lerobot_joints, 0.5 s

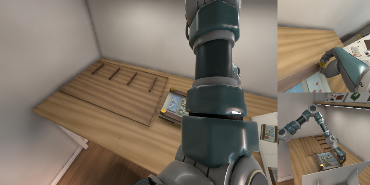R joints -46 146 -68 112 153 5 81, 138 -654 69, 1 0 -100, -43 -90 0, 17, tips 15 30 124, 24 61 126, 6 64 126, -10 43 56, -22 42 50. Torso joints 636. Base. Head -38 46. Camera 116 -56 558, 55 -42 -72, -61 -79 0
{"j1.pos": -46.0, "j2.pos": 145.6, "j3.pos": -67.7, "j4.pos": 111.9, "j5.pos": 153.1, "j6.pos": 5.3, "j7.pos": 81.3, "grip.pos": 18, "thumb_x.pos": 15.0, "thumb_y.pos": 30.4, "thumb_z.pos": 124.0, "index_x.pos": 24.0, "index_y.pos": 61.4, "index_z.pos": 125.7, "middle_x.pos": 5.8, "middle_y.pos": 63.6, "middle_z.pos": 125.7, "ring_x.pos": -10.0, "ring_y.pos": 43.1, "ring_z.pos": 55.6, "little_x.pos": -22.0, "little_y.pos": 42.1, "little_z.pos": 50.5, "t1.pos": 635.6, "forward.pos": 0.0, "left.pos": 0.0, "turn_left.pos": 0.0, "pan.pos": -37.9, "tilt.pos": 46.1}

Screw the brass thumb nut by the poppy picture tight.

{"j1.pos": -38.6, "j2.pos": 136.8, "j3.pos": -57.9, "j4.pos": 92.4, "j5.pos": 148.2, "j6.pos": -45.8, "j7.pos": 126.3, "grip.pos": 3, "thumb_x.pos": 15.4, "thumb_y.pos": 32.7, "thumb_z.pos": 124.0, "index_x.pos": 24.2, "index_y.pos": 60.8, "index_z.pos": 125.8, "middle_x.pos": 5.8, "middle_y.pos": 62.6, "middle_z.pos": 125.6, "ring_x.pos": -10.2, "ring_y.pos": 43.4, "ring_z.pos": 55.5, "little_x.pos": -21.6, "little_y.pos": 42.1, "little_z.pos": 50.4, "t1.pos": 634.8, "forward.pos": 0.0, "left.pos": 0.0, "turn_left.pos": 0.0, "pan.pos": -37.9, "tilt.pos": 46.1}
